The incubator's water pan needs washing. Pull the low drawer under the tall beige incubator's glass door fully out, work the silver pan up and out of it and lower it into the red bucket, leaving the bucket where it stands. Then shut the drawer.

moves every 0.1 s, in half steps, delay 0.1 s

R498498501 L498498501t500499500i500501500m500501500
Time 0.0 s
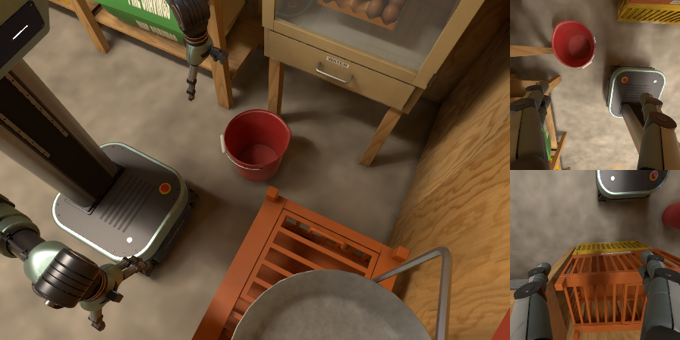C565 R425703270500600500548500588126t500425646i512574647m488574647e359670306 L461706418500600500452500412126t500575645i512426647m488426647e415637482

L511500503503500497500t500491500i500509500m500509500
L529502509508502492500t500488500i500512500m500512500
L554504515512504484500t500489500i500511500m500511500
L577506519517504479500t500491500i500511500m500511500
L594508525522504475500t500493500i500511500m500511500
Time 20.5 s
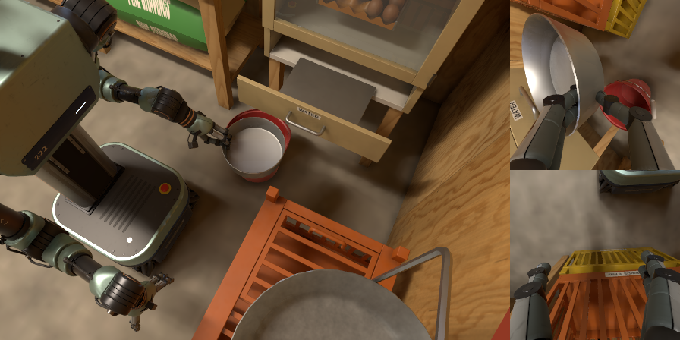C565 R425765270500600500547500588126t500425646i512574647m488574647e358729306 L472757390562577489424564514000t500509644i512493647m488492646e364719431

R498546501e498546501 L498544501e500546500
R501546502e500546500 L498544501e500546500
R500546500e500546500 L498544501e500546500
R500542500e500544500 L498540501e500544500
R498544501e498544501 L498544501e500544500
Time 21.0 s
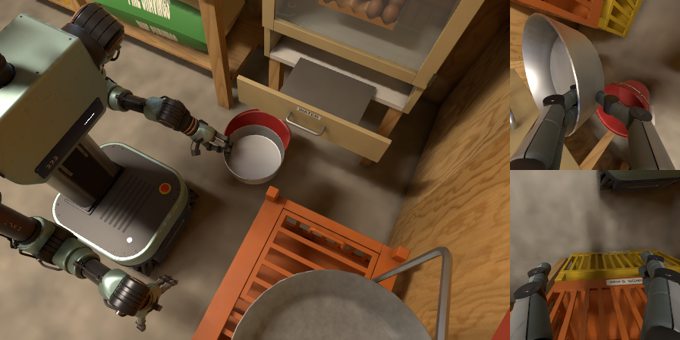C565 R425777270500600500547500588126t500425646i512574647m488574647e358741306 L472769390562577489424564514000t500509644i512493647m488492646e364731431

R498540501e500544500 L498540501e500544500
R498542501e500544500 L498542501e500544500
R500542500e500544500 L500540500e500544500
R500544500e500544500 L498542501t500484493i500523487e500544500
R498542501e500544500 L498542501e500544500
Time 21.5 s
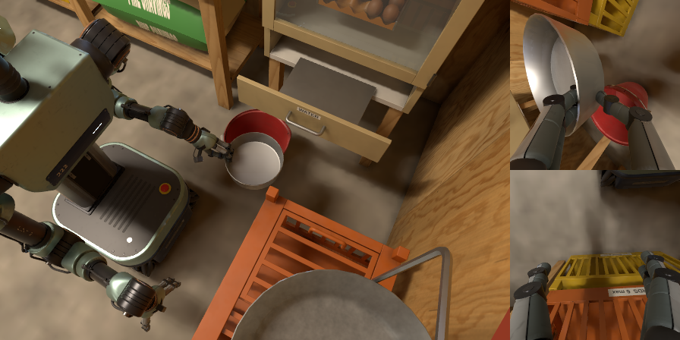C565 R425789270500600500547500588126t500425646i512574647m488574647e358753306 L472780390562577489424564514000t500509644i512493647m488492646e364743431

R498544501e498546501 L498544501e500546500
R498544501e500546500 L500542500e500546500
R500544500e500544500 L500542500e500544500
R500542500e500544500 L498542501e500544500
R500542500e500544500 L498542501e500544500
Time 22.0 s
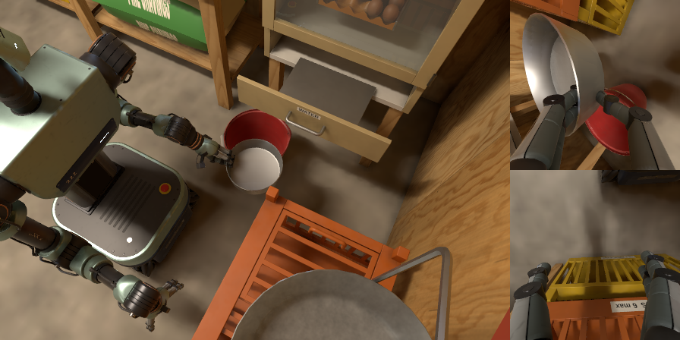C565 R425801270500600500547500588126t500425646i512574647m488574647e358764306 L472792390562577489424564514000t500509644i512493647m488492646e364755431

R499542502e500546500 L498542501e500544500
R499544502e498546501 L498542501e500546500
R498546501e498546501 L498544501e500546500
R500544500e500546500 L498542501e500546500
R500540500e500544500 L500540500e500546500
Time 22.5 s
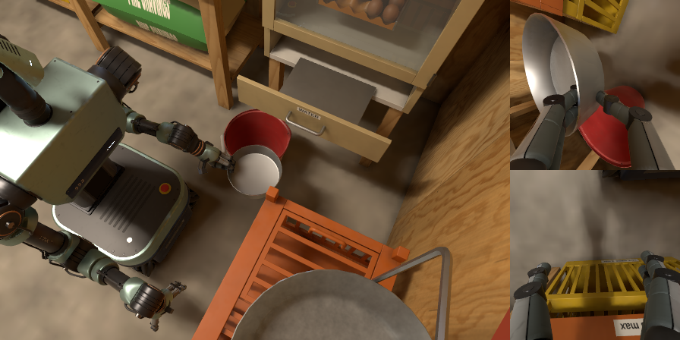C565 R425812270500600500547500588126t500425646i512574647m488574647e358776306 L471804390562577489424564514000t500509644i512493647m488492646e364766431

R500536500e502544499 L500536500e501544498
R500532500e501544498 L498532501e501546498
R500526500e502536499 L498524501e499538498
R500518500e500524500 L500516500e500524500
R498510501e498510501 L500510500e500510500
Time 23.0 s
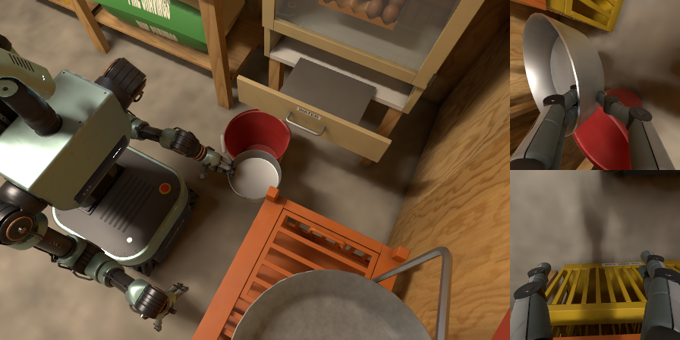C565 R425821270500600500547500588126t500425646i512574647m488574647e359787305 L471812390562577489424563514000t500509644i512493647m488492646e364778430

hold
hold
R500500500
hold
hold
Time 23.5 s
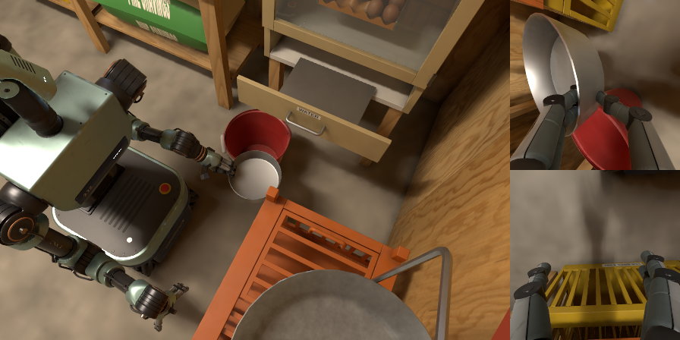C565 R425822270500600500547500588126t500425646i512574647m488574647e359789305 L471814390563577489424564514000t500509644i512493647m488492646e364779430

L503496510500492500500
L506496521499484504500
L511494532500474506500
L513492540500468508500
L512490546500464508500
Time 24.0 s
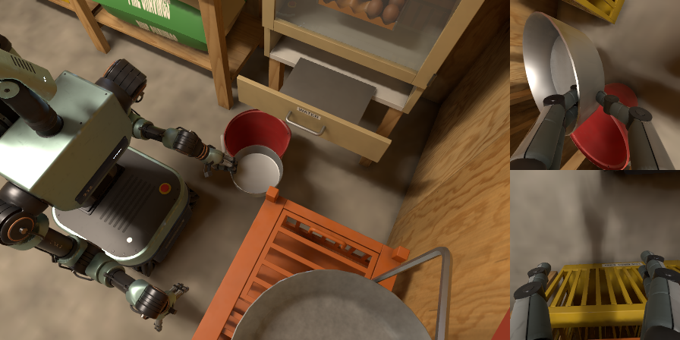C565 R425822270500600500547500588126t500425646i512574647m488574647e359789305 L473813395560580497420561504000t500509644i512493647m488493646e367781432

L513486548498462509500t500485493i500523486m500520488
L511486549498460509500
L511486549498460509500
L508488547499462511500
L508490547497462511500
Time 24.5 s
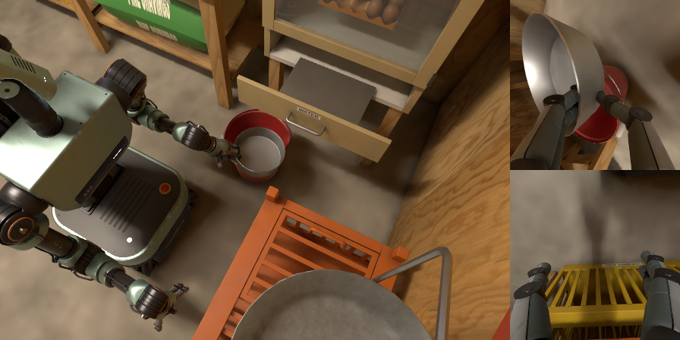C565 R425822270500600500547500588126t500425646i512574647m488574647e359789305 L476811408551585514419553475000t500509644i512493647m488493646e383783443

L507496544495462512500
L507502542495462512500
L507510535493462512500
L509518533491462513500
L513532526489464513500
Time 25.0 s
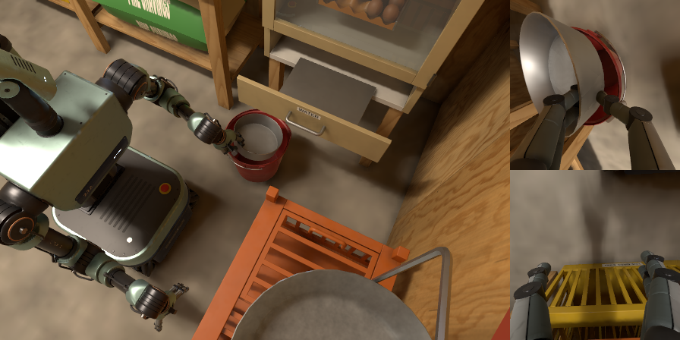C565 R425822270500600500547500588126t500425646i512574647m488574647e359789305 L477812418534591524426541446000t500509644i512493647m488493646e404778460

L518544520487466514500
L522554513485468514500
L522558511483474513500
L520558511481482513500
L516554514481488515500
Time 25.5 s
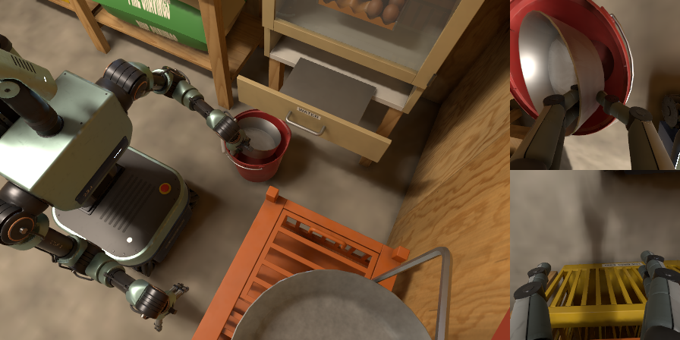C565 R425822270500600500547500588126t500425646i512574647m488574647e359789305 L482825423515597518440524424000t500509644i512493647m488493646e415773465

L512548513479494516500
L509544512479500514500
L507540511479502514500
L506538509479500514500
L506534507480500511500
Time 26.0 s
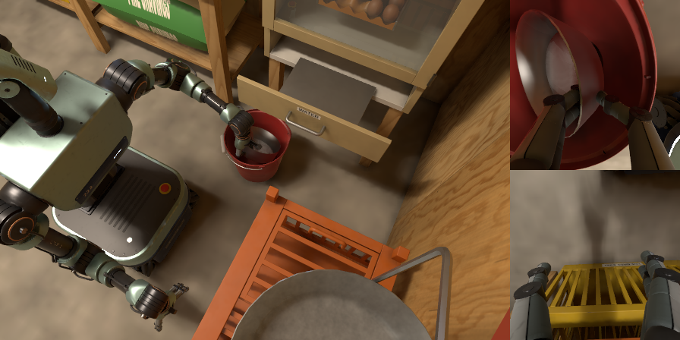C565 R425822270500600500547500588126t500425646i512574647m488574647e359789305 L484838425500600500441500419000t500509644i512494647m488493646e420767470

L504532507480500511500
L502534506483500513500
L503538505485500512500
L506544507486500510500
L506546507487500507500
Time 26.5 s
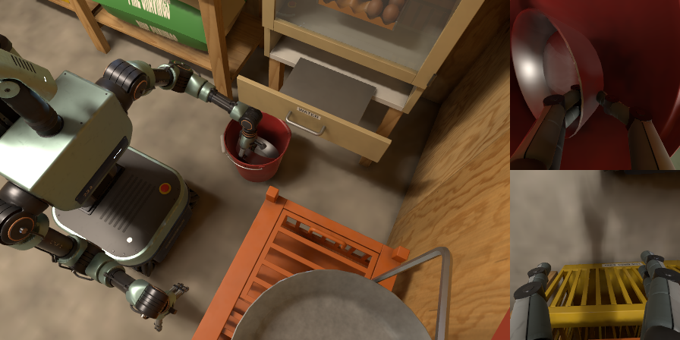C565 R425822270500600500547500588126t500425646i512574647m488574647e359789305 L485849427488598484442480421000t500509644i512494647m488493646e423768468

L501542504489500507500
L497534497489500507500
L495526495491500506500
L494520493491500506500
L494518493489500507500
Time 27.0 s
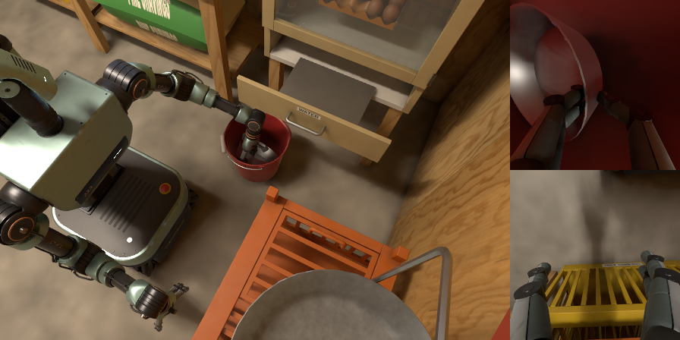C565 R425822270500600500547500588126t500425646i512574647m488574647e359789305 L485859426481595474444468424000t500510645i512494646m488494645e425773462

L494520491490500509500
L494522493490500509500
L497524495489500507500t500483493i500520489m500518490
L497526497489500507500
L497528497491500506500
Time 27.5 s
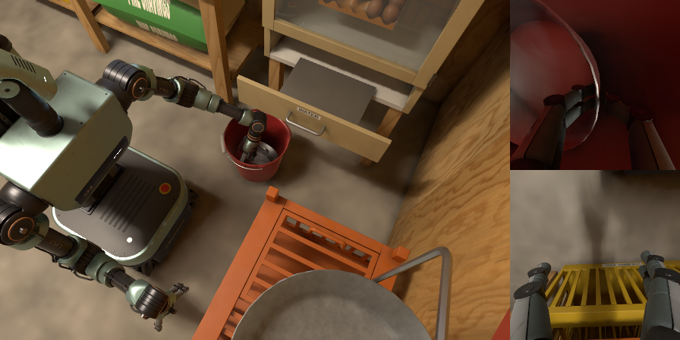C565 R425822270500600500547500588126t500425646i512574647m488574647e359789305 L484865424474590464447456427000t500511646i512496645m488495645e428775456

L497526497491500506500t500481491i500518490m500516491
L497526497491500506500
L499524498491500506500t500479490i500517491
L498522499493500506500
L498512499495500503500t500481491i500514492m500513493
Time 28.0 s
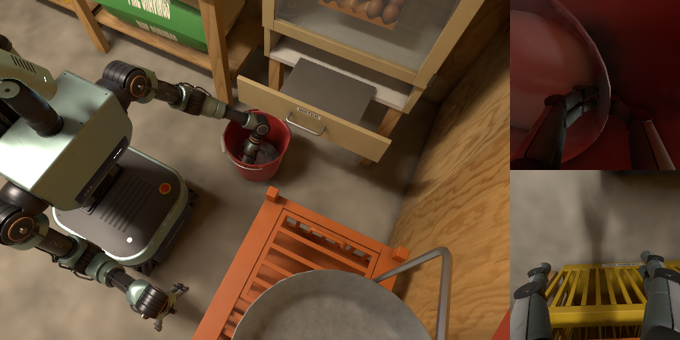C565 R425822270500600500547500588126t500425646i512574647m488574647e359789305 L483872423469585457450447431000t500512646i512497645m488496644e436776447

Lt500478489i500515491m500514492
hold
Li500515492
Lt500483492i500511494m500511495
Lt500494497i500504498m500504498
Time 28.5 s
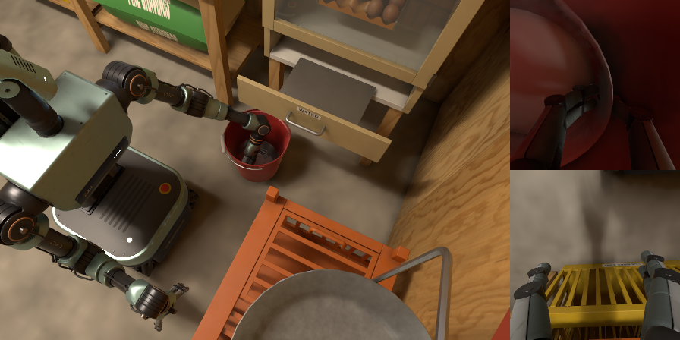C565 R425822270500600500547500588126t500425646i512574647m488574647e359789305 L483873423468584456450446432000t500513647i512497645m488496644e438776445

L500498500t500501500i500499500m500499500
Lt500502500i500498500m500498500
Lt500503500i500497500m500496500
Lt500505500i500496500m500496500
Lt500505499i500491500m500493501
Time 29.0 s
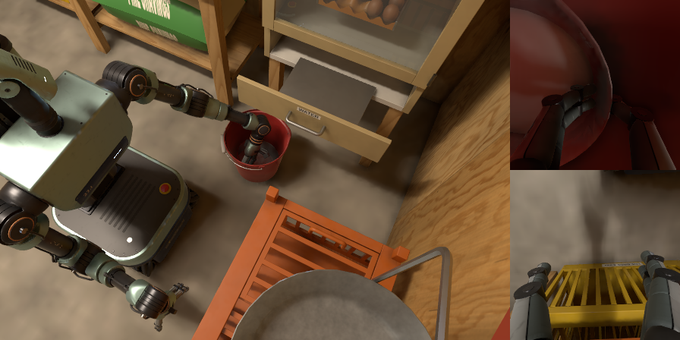C565 R425822270500600500547500588126t500425646i512574647m488574647e359789305 L483873423468584456451445432004t500515647i512494645m488493644e439776444

Li500492501m500494502
Lm500495502
Li500497501
L500496500t500501500m500498501
L504480507
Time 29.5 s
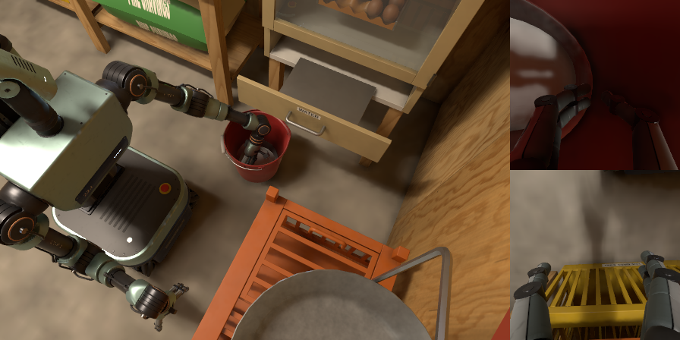C565 R425822270500600500547500588126t500425646i512574647m488574647e359789305 L483873423468584456451445432014t500517645i512486646m488486646e439776444

L512460513501500498500
L521440523508500492500t500499500
L528432526513500486500t500498500
L529436523520500480500
L529446517522500475500
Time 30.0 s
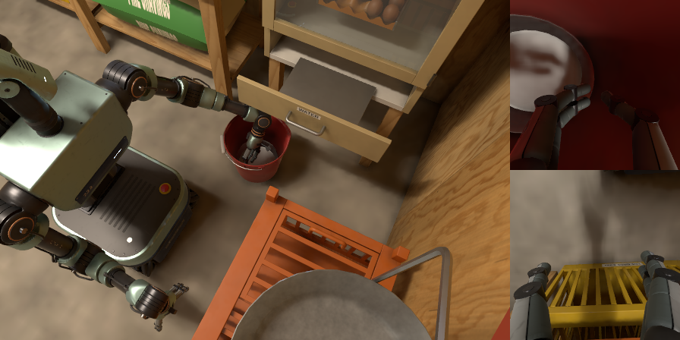C565 R425822270500600500547500588126t500425646i512574647m488574647e359789305 L488861428474589462447454429014t500517645i512486646m488486647e433774454

L525456510526500472500
L522462505526498472500
L520462499527498470500
L515460494527500470500
L512458491527500470500
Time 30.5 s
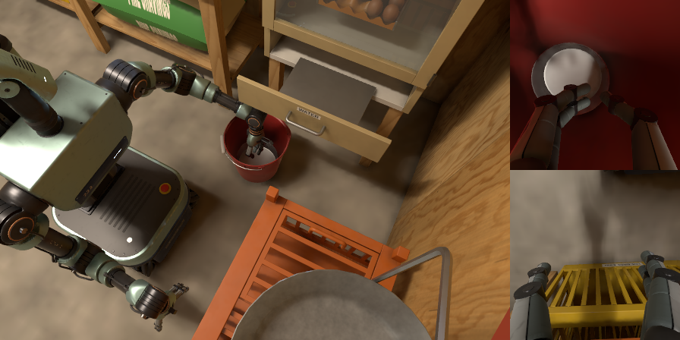C565 R425822270500600500547500588126t500425646i512574647m488574647e359789305 L494851430497599484440486421013t500516645i512486646m488486647e426769466

L511454489527498470500
L510452489525498471500
L509450487525500471500
L509448485527500468500
L510444483527500468500
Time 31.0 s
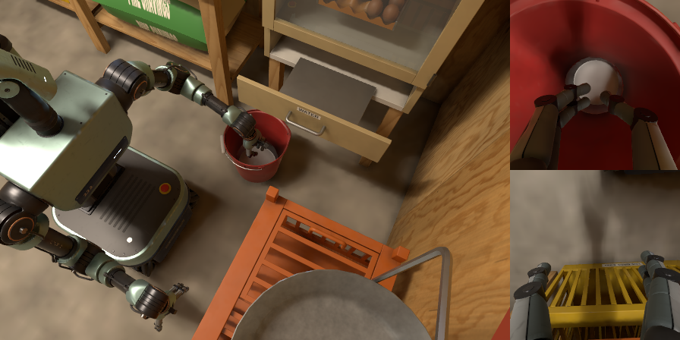C565 R425822270500600500547500588126t500425646i512574647m488574647e359789305 L498839428524597508441521422013t500516645i512486646m488486647e420770468

L509442485527498468500
L509442485525498471500
L508438483527498468500
L510438485527500468500
L512436482527500468500
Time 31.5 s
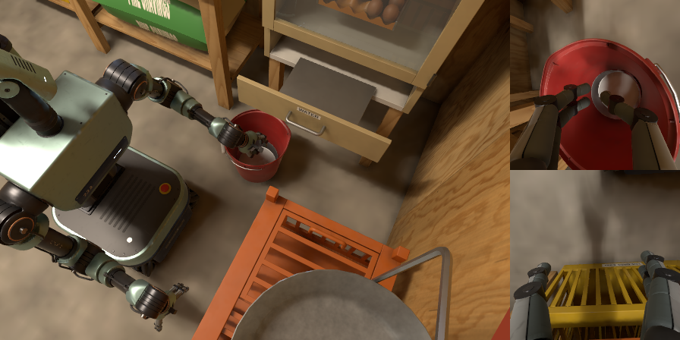C565 R425822270500600500547500588126t500425646i512574647m488574647e359789305 L501824424549582529453553429013t500516645i512486646m488486647e411778458

L512436484527498468500
L512432482526498466500
L510434483527500468500
L510434483527500468500
L509434481527498468500
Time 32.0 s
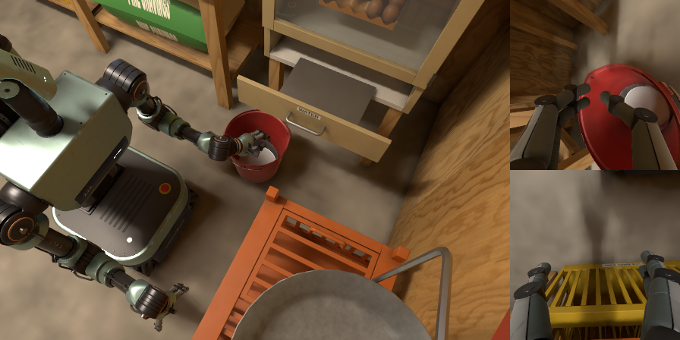C565 R425822270500600500547500588126t500425646i512574647m488574647e359789305 L504807420568558545471578444013t500516645i512486646m488486647e400787438

L509432479526498466500
L508434477526500466500
L508434477526500466500
L508432477526500466500
L508432477526500466500
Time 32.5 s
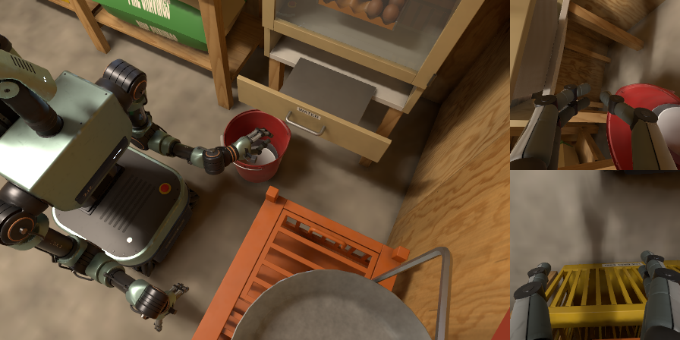C565 R425822270500600500547500588126t500425646i512574647m488574647e359789305 L507789415580524555497593464013t500516645i512486646m488486647e391789419

L507434480525500469500
L506432482525498469500
L506430484524498467500
L507430488524498467500
L509430495523498469500
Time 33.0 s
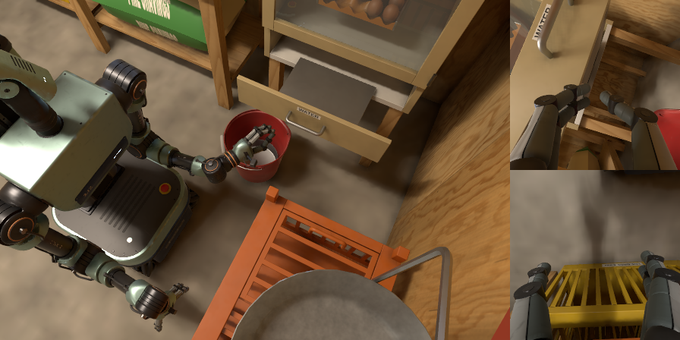C565 R425822270500600500547500588126t500425646i512574647m488574647e359789305 L509772409581489558524596485013t500516645i512486646m488486647e391789410

L515432509519496472500
L516442523515496477500
L516460529509498487500
L516476531505500495500
L518488535
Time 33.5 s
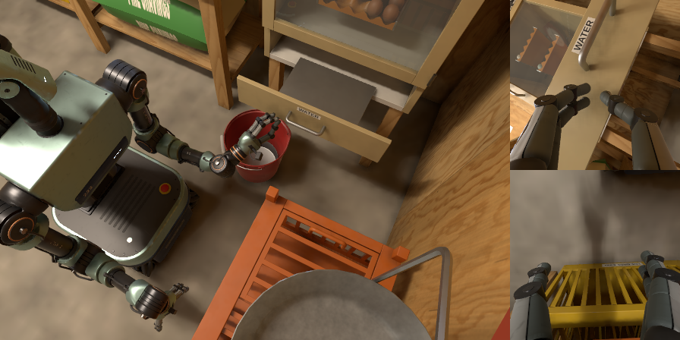C565 R425822270500600500547500588126t500425646i512574647m488574647e359789305 L513757413575466556542591499013t500516645i512486646m488486647e399790416

L522494544
L530498560
L539498577t500501501m500499500
L546500589
L547500593
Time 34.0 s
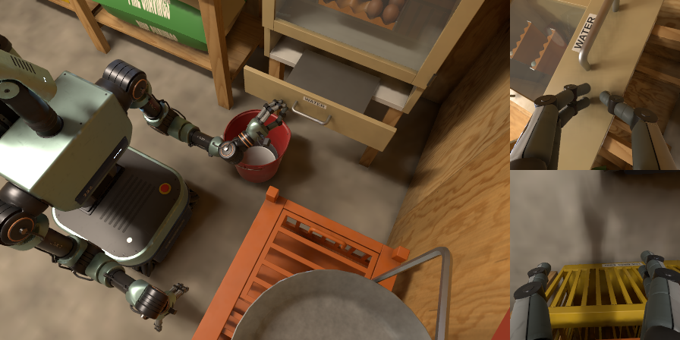C565 R425822270500600500547500588126t500425646i512574647m488574647e359789305 L520756427575466556542591499013t500516645i512486646m488485647e409788434

L548498595
L548498595
L550498594t500502501
L550500594
L547500591
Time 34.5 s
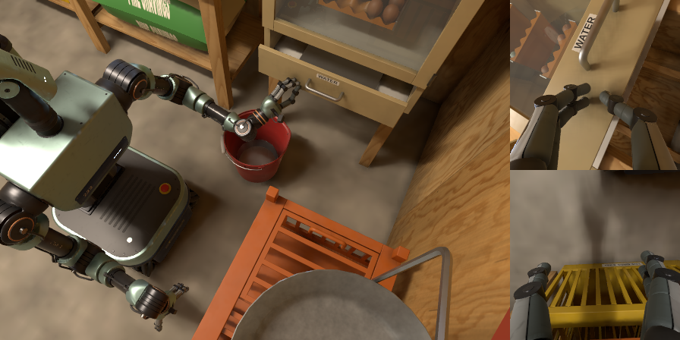C565 R425822270500600500547500588126t500425646i512574647m488574647e359789305 L533756450576466556542591499013t500515645i512486646m488485647e422775459

L541498582
L531498562t500503501
L522500544
L514500527t500502501
L507500519t500503502
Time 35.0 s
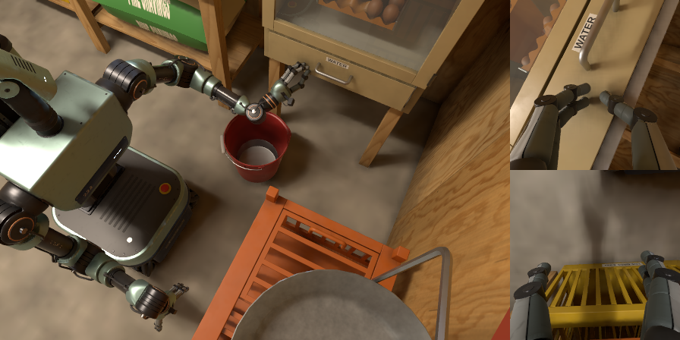C565 R425822270500600500547500588126t500425646i512574647m488574647e359789305 L541756465576466556542591499013t500515645i512486646m488485647e428764471

L504500515
L507498517
L507498517t500504502m500501500
L507498517t500505502
R498498501
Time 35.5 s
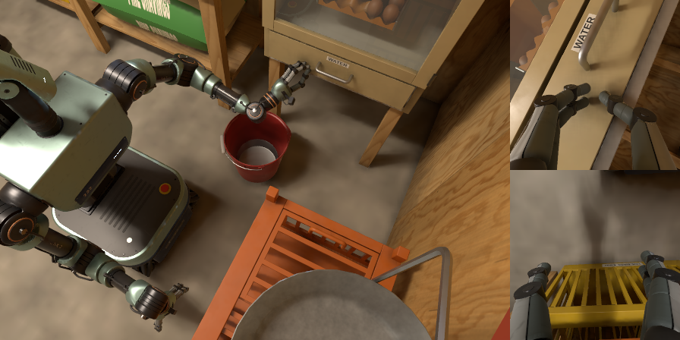C565 R425822270500600500548500588126t500425646i512574647m488574647e359789305 L541757466576466556542591498013t500515645i512486646m488484646e429763471

R498498501
L506498515t500511502i500495500m500497500
L498498501t500521502i500486500m500486500
L487500483t500531501i500479500m500479500
R500498500 L474504455t500539500i500474501m500472500
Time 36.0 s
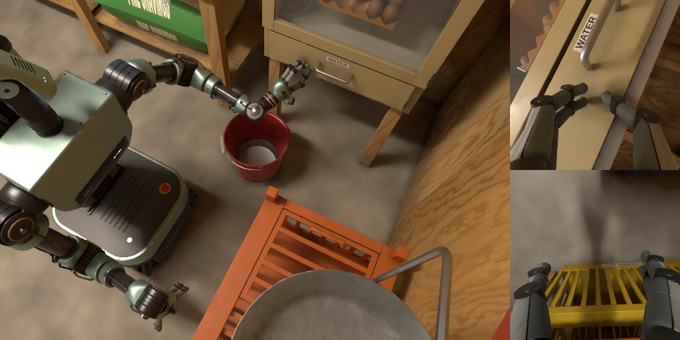C565 R425822270500600500547500588126t500425646i512574647m488574647e359789306 L541756465575466556542591499027t500523645i512479646m488478646e429763471

L463500431t500533497i500477500m500477500
L458496420t500511499
L459496424t500498500m500493500
L468498442t500492501
L477498461
